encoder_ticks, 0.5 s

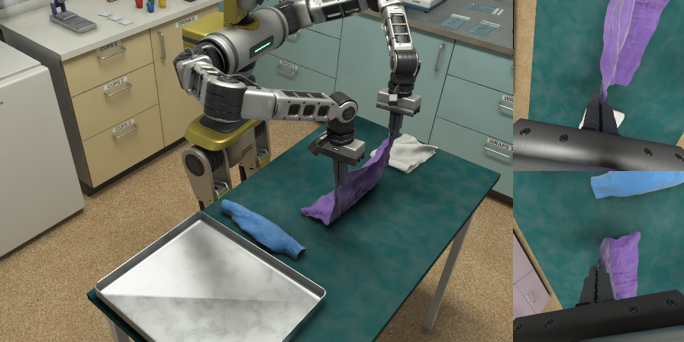R joints 108 37 -115 101 -82 70 -25, 472 -154 184, 10 3 -99, -99 9 -10, 2. L joints 113 27 -122 90 111 -62 -40, 503 109 195, 9 -11 -99, -99 7 -10, 2. Torso joints 481. Base. Camera 881 -1111 1003, -45 64 -62, 81 58 1
3279,2471,745,3192,1111,2849,1765,2,3335,2351,660,3071,3313,1343,1588,2,481,0,0,2048

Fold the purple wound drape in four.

3206,2432,731,3091,1069,2790,1722,3,3246,2304,655,2954,3285,1387,1539,3,481,0,0,2048
